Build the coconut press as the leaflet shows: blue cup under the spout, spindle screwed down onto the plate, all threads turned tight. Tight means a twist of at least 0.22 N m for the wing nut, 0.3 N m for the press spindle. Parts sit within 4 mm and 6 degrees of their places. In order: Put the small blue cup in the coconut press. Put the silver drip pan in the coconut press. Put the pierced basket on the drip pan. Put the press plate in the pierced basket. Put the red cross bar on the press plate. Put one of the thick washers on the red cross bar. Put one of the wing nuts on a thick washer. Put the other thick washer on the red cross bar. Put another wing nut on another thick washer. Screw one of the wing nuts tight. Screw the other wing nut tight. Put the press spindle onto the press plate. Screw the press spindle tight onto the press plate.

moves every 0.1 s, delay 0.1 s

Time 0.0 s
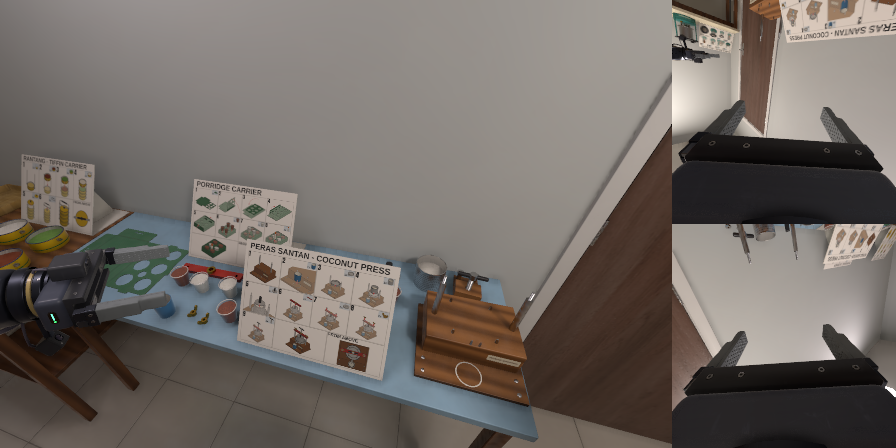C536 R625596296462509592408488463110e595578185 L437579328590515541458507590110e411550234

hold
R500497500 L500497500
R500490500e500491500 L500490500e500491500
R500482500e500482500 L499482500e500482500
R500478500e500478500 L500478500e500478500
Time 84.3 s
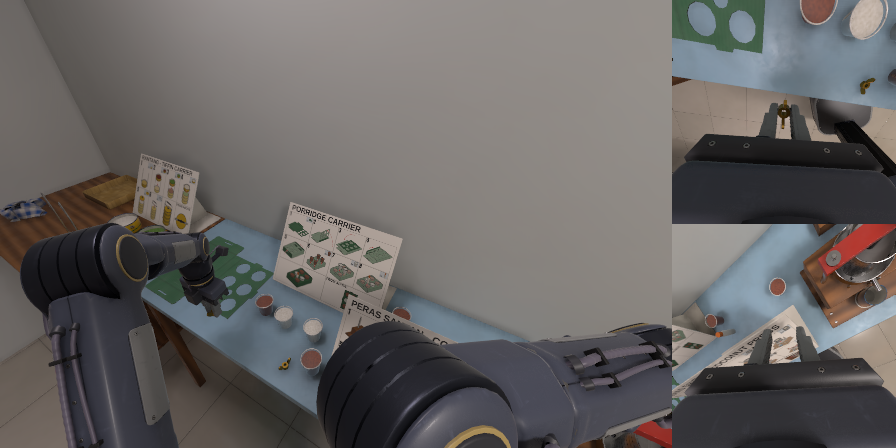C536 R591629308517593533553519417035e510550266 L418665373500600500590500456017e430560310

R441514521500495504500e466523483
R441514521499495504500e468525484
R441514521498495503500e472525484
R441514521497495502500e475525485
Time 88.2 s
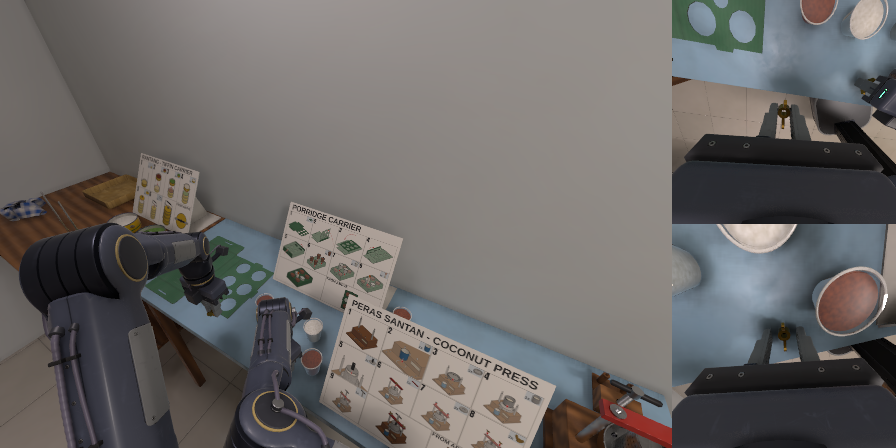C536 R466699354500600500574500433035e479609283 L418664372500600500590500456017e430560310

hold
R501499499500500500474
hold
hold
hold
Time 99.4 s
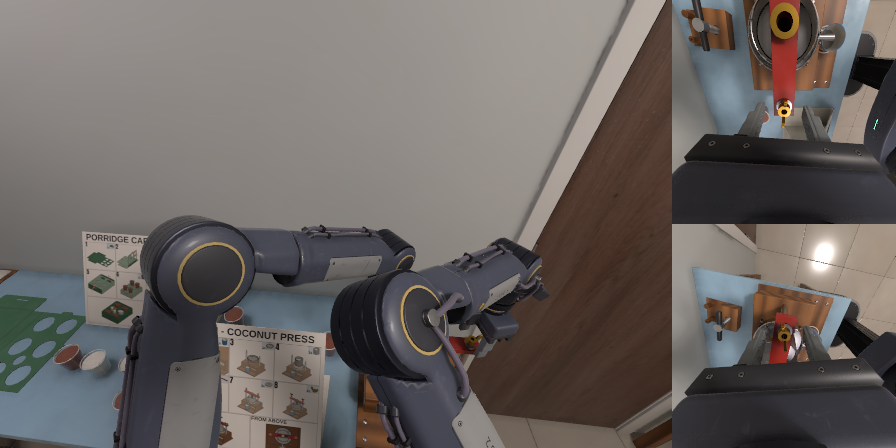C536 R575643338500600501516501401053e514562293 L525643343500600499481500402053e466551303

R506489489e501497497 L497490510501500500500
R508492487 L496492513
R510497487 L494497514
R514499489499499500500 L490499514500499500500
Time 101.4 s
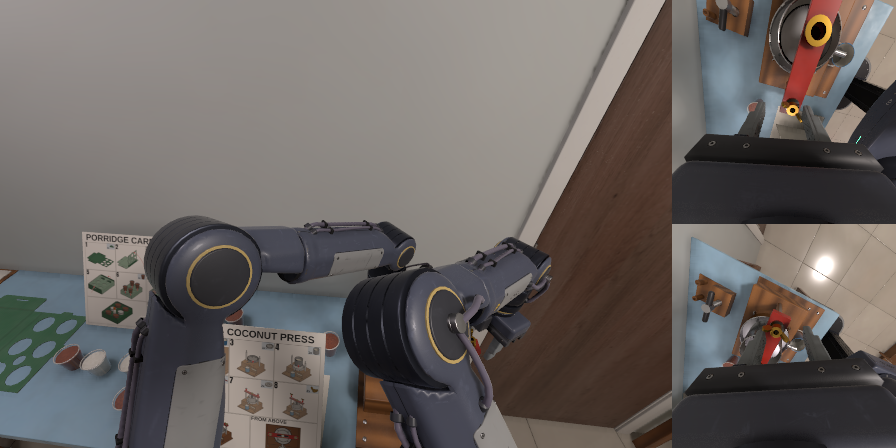C536 R577640335499600500543500410053e518557290 L524640347500600500509500400053e467551302

R519500491501495499500e511497503 L484499513500494500500
R510500486500495500500e506496497 L494499515500494500500
R501499482500495500500 L504499516501495500500
R493499483500495499500 L511500511501495500500
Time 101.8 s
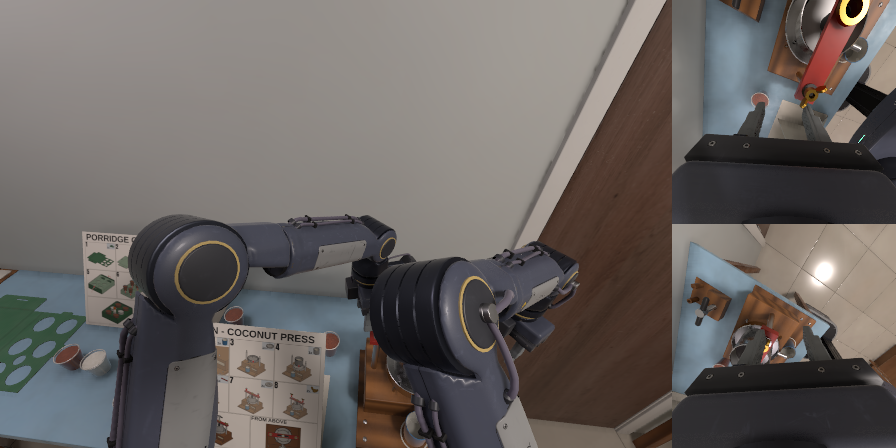C536 R585640332499600500550501413053e524555291 L518640352500600500517500401054e464551303

R489499488500494500500 L514499505500495500500
R481500493500494500500 L519499498500494500500
R476500497499495500500 L523499493501494500500
R479499502499495500500 L518500488501495500500
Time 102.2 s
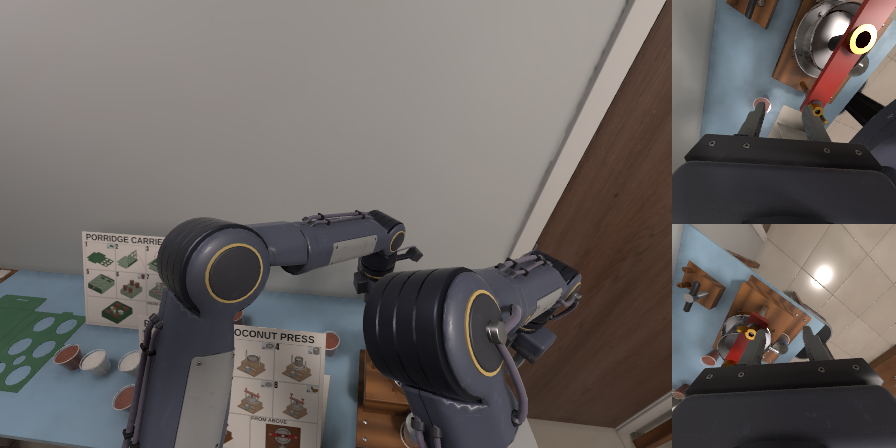C536 R580640327500600501557501418053e520553285 L524640355500600500525500403053e470554306

R486499509500494500500 L509500485500495500500
R493500516500494501500 L500500481500495499500
R499500519500494501500 L492500480500494499500
R507499516500494500500e509504515 L486499485500494500500
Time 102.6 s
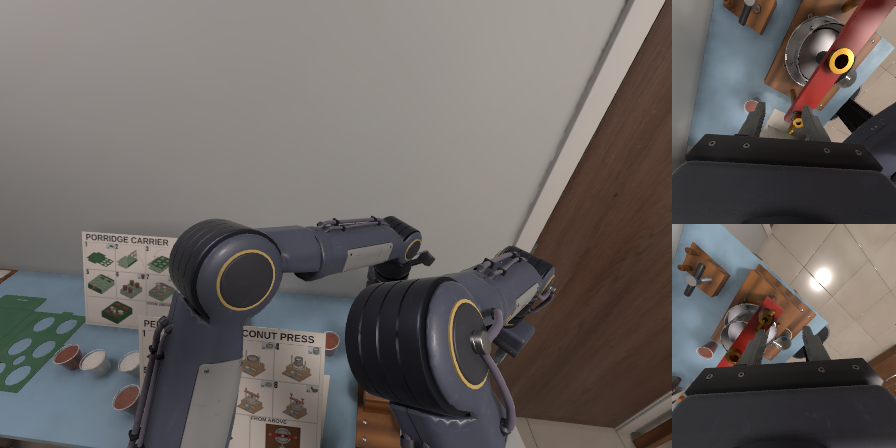C536 R574640330500600500562500422053e518553284 L529640351500600500531501405053e472553303

R514499510501495500500e511502513 L483499493499495500500
R522500509501495500500e518501515 L475500498499495500500
R527500507501495500500e522500515 L470500502500495500500
R522499499500495500500 L478500506500495501500
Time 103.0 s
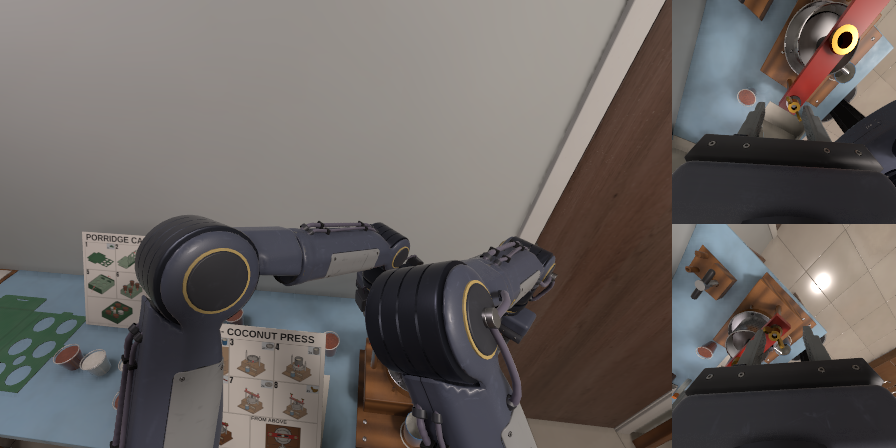C536 R578641336499600500569500427053e524554290 L523641346500600500539500408053e467549300

R512499490500495500500 L490499511500495501500
R507500483501495499500 L498499517500494500500
R502500480500495499500 L503499518500494500500
R495499484500495500500 L509500511500495500500
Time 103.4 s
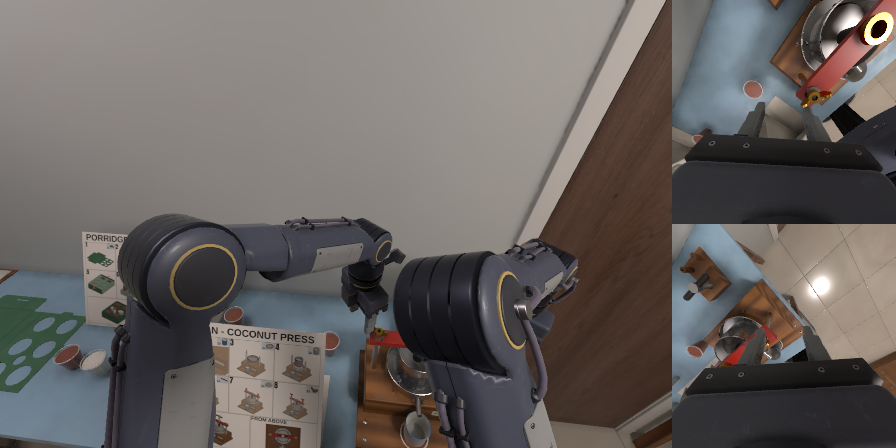C536 R586641334500600501575501434054e529552290 L516641351500600500547500412054e465549301

R488499490500495500500 L514500503500495500500
R479499490499494500500 L521500499501495500500
R474499490499494500500 L526500498501495500500
R480500499500494500500e488501493 L518499492500494500500
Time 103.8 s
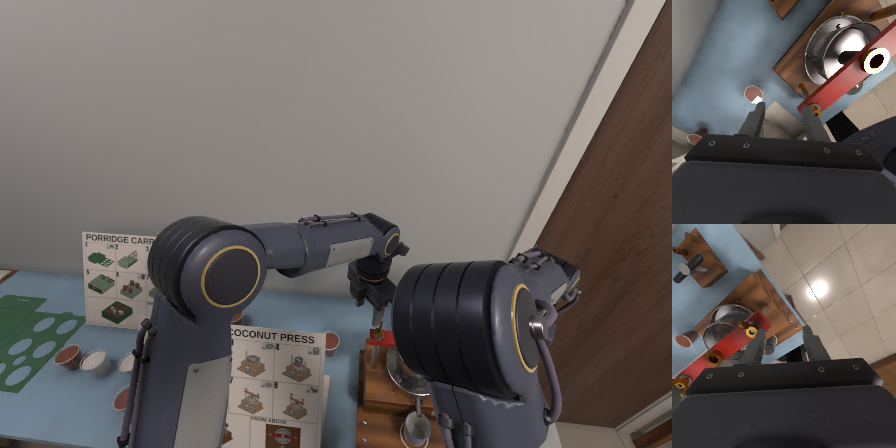C536 R582641329500600500580500440053e526550284 L521641354500600500554500416053e470552303

R489500511500494500500e495505504 L506499485500494500500
R494500518500495501500e502505510 L498499480500495499500
R497500520500495501500e505505513 L494500478500495499500
R505499516500494500500 L488500484500495500500
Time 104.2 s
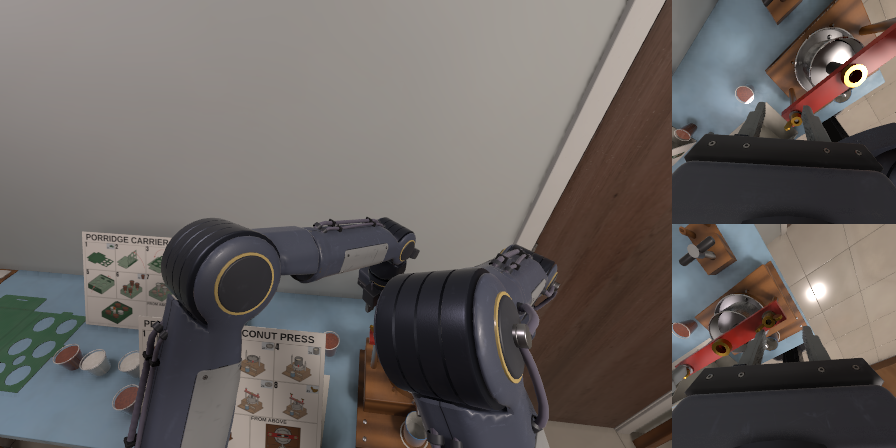C536 R576641332500600500584500446053e523551284 L526641350500600500561500421053e472551301

R514499511501494500500 L482500492500495500500
R521499511501495500500 L475499495499494500500
R523499511501495500500 L473499496499494500500
R518500502500495500500 L480500503500495501500
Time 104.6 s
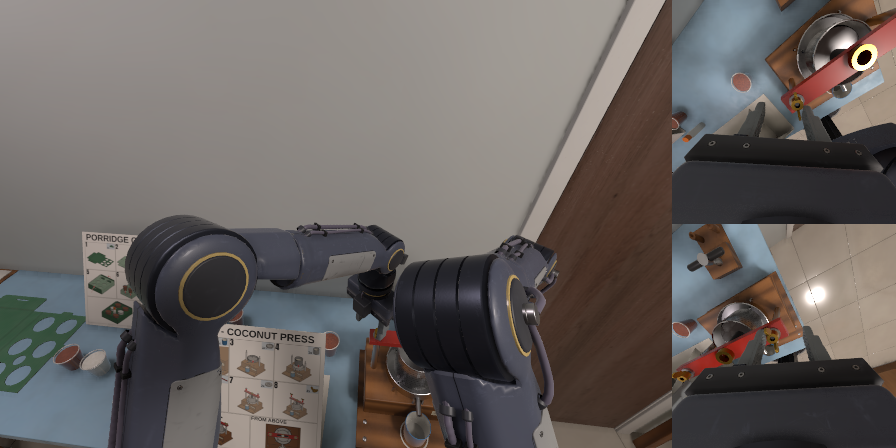C536 R581641339499600500589500454053e529552289 L519641345501600501567500426053e467548297

R513500491500495499500 L490500512500495501500
R508500483501495499500 L498500516500495500500
R503499481501495499500e500494490 L502499517500495500500
R494499484500495500500 L509499511500495500500
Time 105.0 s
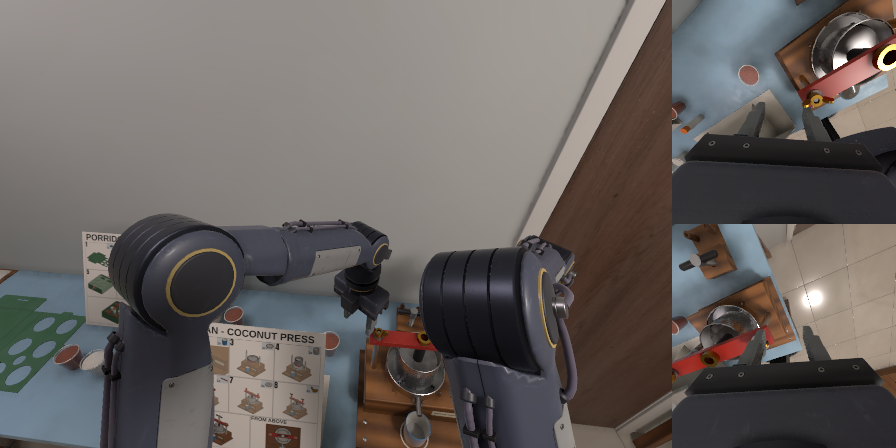C536 R587641338500600500592500460053e534550289 L514641348500600500572500431054e465548298

R486499487499494500500 L516499506501494500500
R481500488499494500500 L521499502501494500500
R480500489500495500500 L522500500500494500500
R483499499500495500500 L514500493500495500500
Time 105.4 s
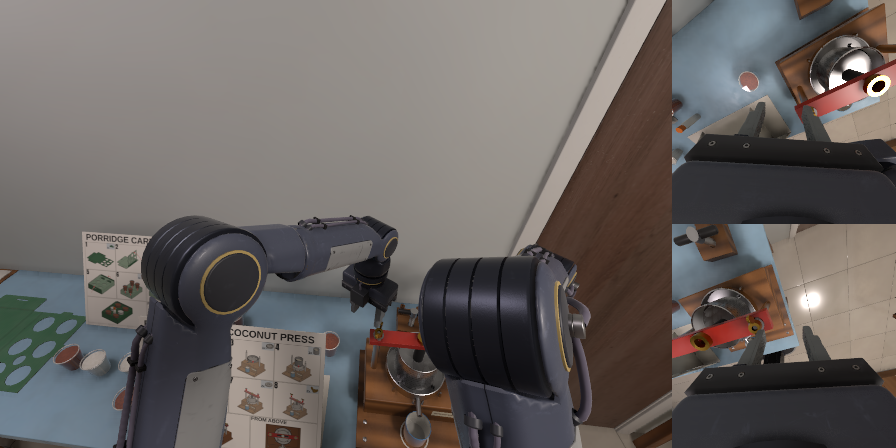C536 R584641332500600500595500468053e531548283 L519641352500600500577500437053e471550300

R487499510500494500500 L507500484501495499500
R491499516500494501500 L500500481500495499500
R496500516500495501500 L496499483500495500500
R502499512500496500500 L493499488500496500500
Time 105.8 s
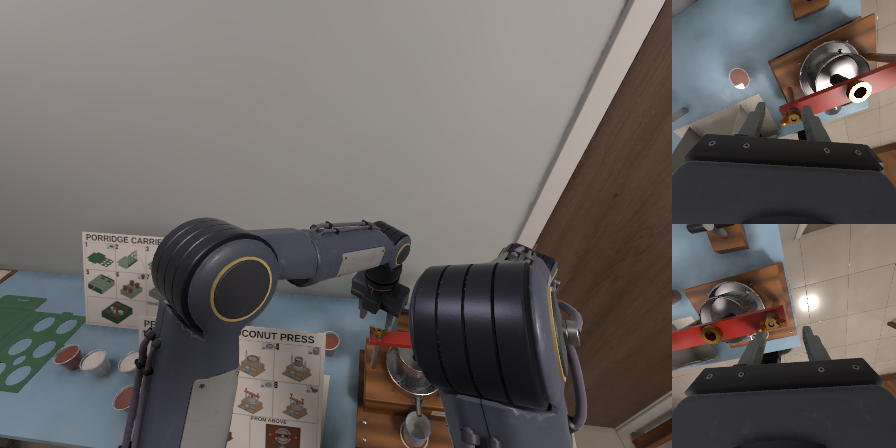C536 R578641334500600500597500476053e530548283 L524641348500600500583500444053e472550298

R505499507 L492499492500497500500
R504499503501499500500 L493500496
hold
hold
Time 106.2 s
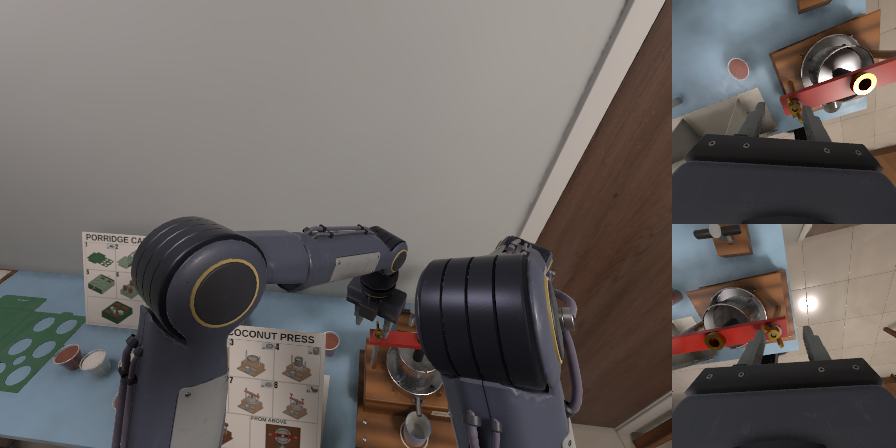C536 R579641338500600500598500480053e531549286 L521641345500600501585500448053e471548296

L499499499
R499499499500500500477 L500499498500500500477
R492501499500498500500e493503501 L507501496
R485503499500497500500 L513503494
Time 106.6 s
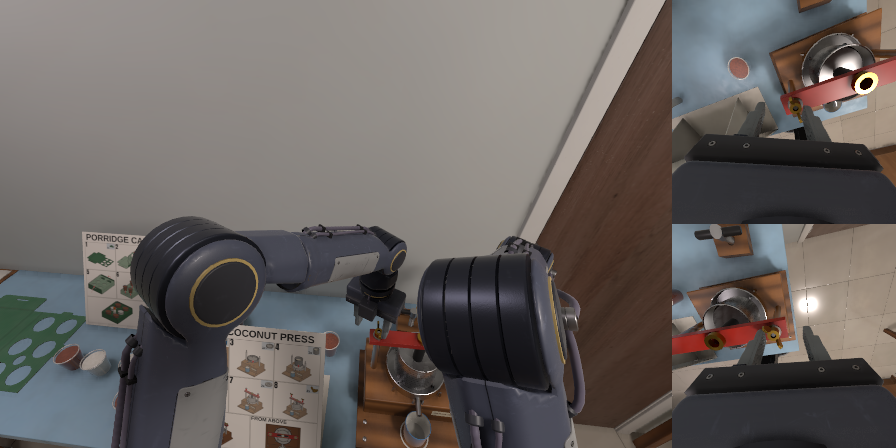C536 R579641338500600500598500481053e532549285 L521641345500600501586500448053e470548296

R488505499 L510506495
R495507499500499500500 L504507497
R499505499 L500504499
hold
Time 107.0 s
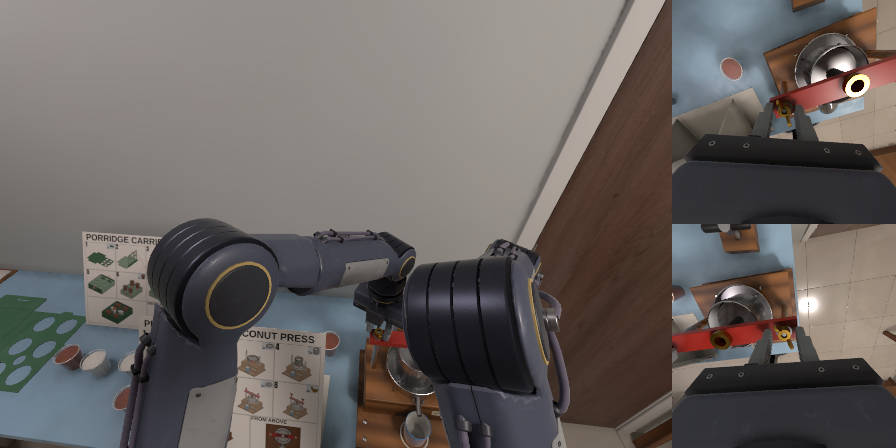C536 R575644338500600500599500483030e529549285 L525644343500600500585500448030e474549296

hold
R499499499500500500478 L500500499500500500478
L500500499
hold
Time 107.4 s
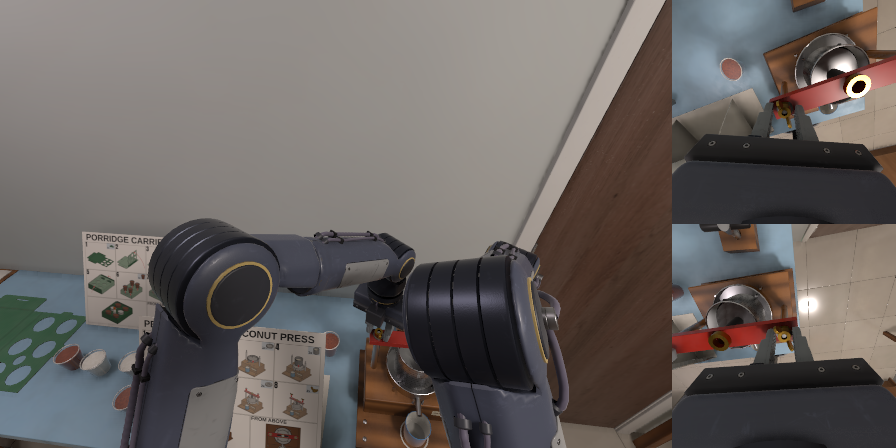C536 R575644338500600500599500484024e529550286 L525644343500600501585500448030e474549297

hold
hold
hold
R499499499500502500500 L499499499500502500500
R499499499500511500500 L499499499500510500500
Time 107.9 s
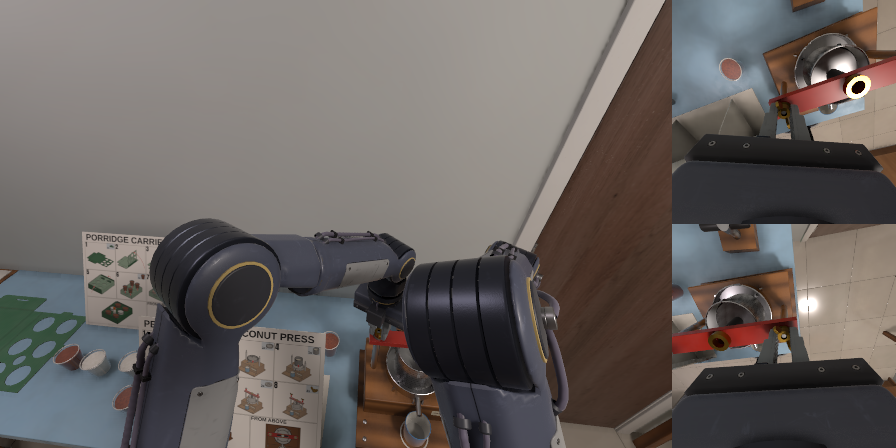C536 R575644338500600500599500484016e529550286 L525644343500600500586500448017e474549297

R499499499500522500500 L499499499500521500500
R499499499500532500500 L499499499500532500500
R499499499500538500500e481515511 L499499499500538500500
R499499499500540500500 L499499499500539500500
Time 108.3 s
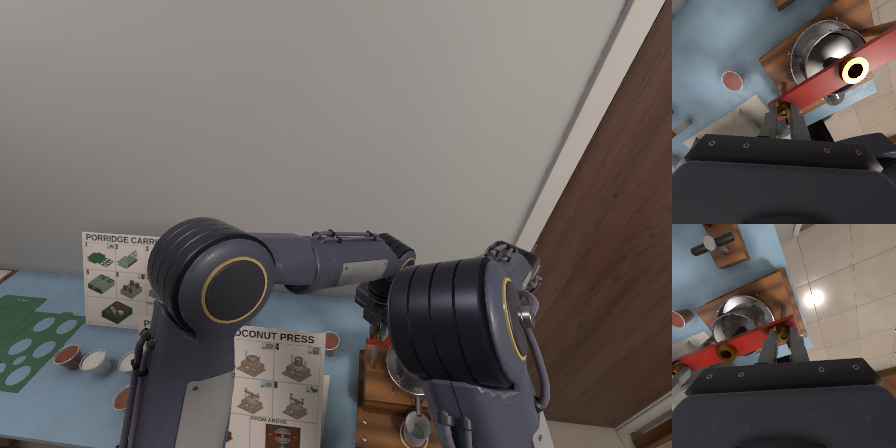C536 R575644338500600500589500455016e525552287 L525644343500600500567500426017e471549298

R499499499500538500500 L499499499500536500500
R499499499500533500500 L499499499500532500500
R499499499500527500500 L499499500500527500500e498502504
R499499499500521500500 L499499500501521500500
